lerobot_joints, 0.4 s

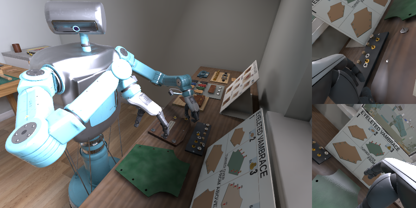R joints 90 39 -62 124 56 -104 71, 499 -143 203, 1 0 -100, 100 0 1, 96, tips 15 -12 123, 21 106 124, 4 106 125. L joints 50 41 -36 103 52 -72 6, 564 215 36, 0 0 -100, -85 52 0, 6, tips 18 -32 107, 18 -63 108, 7 -43 73. Torso joints 231. Base. Camera 719 -563 569, -37 79 -49, 90 44 1
{"right_j1.pos": 89.7, "right_j2.pos": 39.1, "right_j3.pos": -62.0, "right_j4.pos": 124.2, "right_j5.pos": 55.8, "right_j6.pos": -103.7, "right_j7.pos": 71.2, "right_grip.pos": 100, "right_thumb_x.pos": 15.0, "right_thumb_y.pos": -12.0, "right_thumb_z.pos": 123.1, "right_index_x.pos": 21.2, "right_index_y.pos": 105.6, "right_index_z.pos": 124.2, "right_middle_x.pos": 4.0, "right_middle_y.pos": 106.3, "right_middle_z.pos": 125.3, "left_j1.pos": 49.7, "left_j2.pos": 41.3, "left_j3.pos": -36.0, "left_j4.pos": 102.7, "left_j5.pos": 52.3, "left_j6.pos": -72.1, "left_j7.pos": 6.1, "left_grip.pos": 7, "left_thumb_x.pos": 17.7, "left_thumb_y.pos": -31.7, "left_thumb_z.pos": 106.5, "left_index_x.pos": 18.0, "left_index_y.pos": -62.9, "left_index_z.pos": 107.7, "left_middle_x.pos": 6.6, "left_middle_y.pos": -43.3, "left_middle_z.pos": 72.7, "t1.pos": 230.6, "forward.pos": 0.0, "left.pos": 0.0, "turn_left.pos": 0.0}

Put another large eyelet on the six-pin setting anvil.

{"right_j1.pos": 89.7, "right_j2.pos": 39.1, "right_j3.pos": -62.0, "right_j4.pos": 124.3, "right_j5.pos": 55.8, "right_j6.pos": -103.7, "right_j7.pos": 71.2, "right_grip.pos": 100, "right_thumb_x.pos": 15.0, "right_thumb_y.pos": -12.0, "right_thumb_z.pos": 123.1, "right_index_x.pos": 21.2, "right_index_y.pos": 105.6, "right_index_z.pos": 124.3, "right_middle_x.pos": 4.0, "right_middle_y.pos": 106.3, "right_middle_z.pos": 125.3, "left_j1.pos": 55.0, "left_j2.pos": 29.8, "left_j3.pos": -40.0, "left_j4.pos": 95.9, "left_j5.pos": 36.7, "left_j6.pos": -76.9, "left_j7.pos": 22.0, "left_grip.pos": 7, "left_thumb_x.pos": 17.5, "left_thumb_y.pos": -31.8, "left_thumb_z.pos": 106.5, "left_index_x.pos": 17.9, "left_index_y.pos": -62.0, "left_index_z.pos": 107.6, "left_middle_x.pos": 6.6, "left_middle_y.pos": -43.2, "left_middle_z.pos": 74.0, "t1.pos": 230.6, "forward.pos": 0.0, "left.pos": 0.1, "turn_left.pos": 0.0}
